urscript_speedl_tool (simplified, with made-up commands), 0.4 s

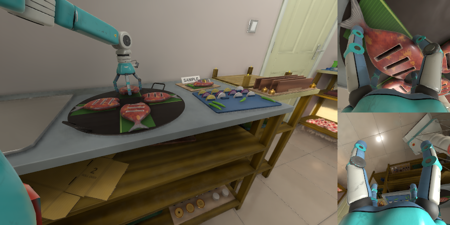R 435 -92 -163, 0 100 0, -77 0 64, 126, tips 0 -73 123, 72 0 123, 0 72 123, -72 0 123. L -206 183 625, 1 100 1, 94 -1 33, 96, tips 0 56 124, 78 0 121, 0 -53 123, -76 0 121. Base. Head 40 27. Camera 218, 0 45 89, 100 0 0

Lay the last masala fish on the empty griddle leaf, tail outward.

right: speedl(in_tool([0.000, 0.000, 0.000, 0.00, 0.00, 0.00]), a=5)
right: rq_move(0)
right: set_thumb([0.000, 0.000, 0.000])
right: set_index([0.000, 0.000, 0.000])
right: set_middle([0.000, 0.000, 0.000])
right: set_ring([0.000, 0.000, 0.000])
left: speedl(in_tool([0.000, -0.002, 0.021, 0.02, 0.00, 0.01]), a=5)
left: rq_move(90)
left: set_thumb([0.000, 0.000, 0.000])
left: set_index([0.000, 0.000, 0.000])
left: set_middle([0.000, 0.000, 0.000])
left: set_ring([0.000, 0.000, 0.000])
set_base([0.000, 0.000, 0.000])
set_head([0.00, 0.00])
